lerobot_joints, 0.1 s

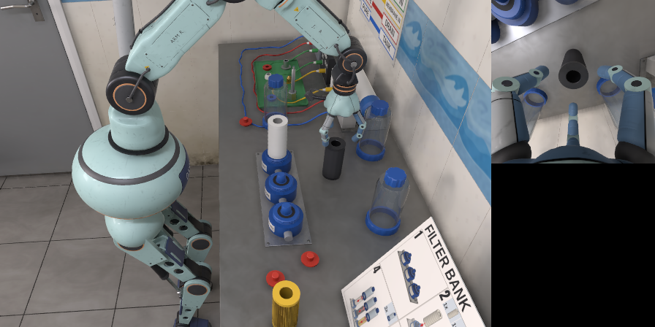R joints 0 33 94 0 47 -40, 523 1 159, -1 0 -100, 76 64 -1, 84, tips 0 -50 146, 43 25 146, -43 25 146. Torso joints 291. Base. Camera 248 -941 931, 1 74 -68, 100 -4 -3
{"j1.pos": -0.1, "j2.pos": 33.0, "j3.pos": 93.8, "j4.pos": 0.0, "j5.pos": 46.8, "j6.pos": -40.0, "grip.pos": 59, "thumb_x.pos": 0.0, "thumb_y.pos": -49.6, "thumb_z.pos": 146.4, "index_x.pos": 43.0, "index_y.pos": 25.0, "index_z.pos": 146.4, "middle_x.pos": -43.3, "middle_y.pos": 25.1, "middle_z.pos": 146.3, "t1.pos": 291.2, "forward.pos": 0.0, "left.pos": 0.0, "turn_left.pos": 0.0}

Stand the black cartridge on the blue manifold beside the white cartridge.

{"j1.pos": -0.1, "j2.pos": 34.0, "j3.pos": 93.9, "j4.pos": 0.1, "j5.pos": 45.8, "j6.pos": -40.0, "grip.pos": 55, "thumb_x.pos": 0.0, "thumb_y.pos": -44.6, "thumb_z.pos": 146.3, "index_x.pos": 39.0, "index_y.pos": 22.0, "index_z.pos": 146.4, "middle_x.pos": -39.3, "middle_y.pos": 22.1, "middle_z.pos": 146.3, "t1.pos": 291.2, "forward.pos": -0.1, "left.pos": 0.2, "turn_left.pos": 0.0}
